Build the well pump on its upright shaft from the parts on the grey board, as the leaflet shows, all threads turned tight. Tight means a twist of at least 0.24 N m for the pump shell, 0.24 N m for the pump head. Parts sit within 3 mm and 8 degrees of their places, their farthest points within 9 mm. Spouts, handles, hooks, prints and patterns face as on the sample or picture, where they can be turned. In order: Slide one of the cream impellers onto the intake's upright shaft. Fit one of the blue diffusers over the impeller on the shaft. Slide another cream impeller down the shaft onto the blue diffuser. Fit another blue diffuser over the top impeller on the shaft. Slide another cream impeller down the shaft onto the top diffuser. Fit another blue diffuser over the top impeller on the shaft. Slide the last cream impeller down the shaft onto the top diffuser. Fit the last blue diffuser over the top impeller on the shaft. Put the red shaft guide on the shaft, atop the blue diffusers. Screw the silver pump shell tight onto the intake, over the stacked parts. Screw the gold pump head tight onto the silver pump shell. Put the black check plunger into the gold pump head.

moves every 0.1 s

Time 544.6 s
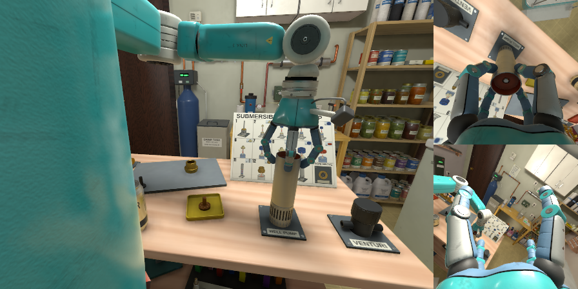C519 R563427265479507598595525518126t500427623i572500623m500572623r428500623e594491202 L538537333500600499466499406042t500528623i527500623m500472623r472500622e470478358 E560519

L499498500500513500500
L499498500501510500500
L499498501500509500500
L499498501500509500500
L499498500500509500500
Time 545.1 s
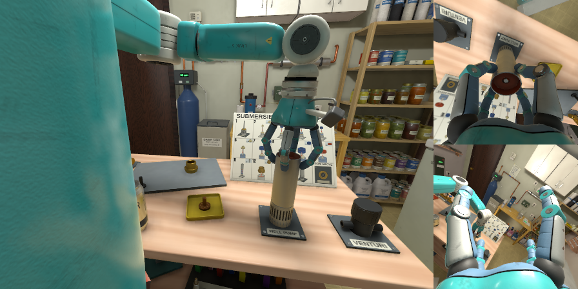C519 R563427265479507598595525518126t500427623i572500623m500572623r428500623e594491202 L538537333500600500445500416042t500528623i527500623m500472623r472500622e470478359 E560519

L499498500500510501500
L499498501500510501500
L499498501500509500500
L499498501500506500500
L499498501500504500500
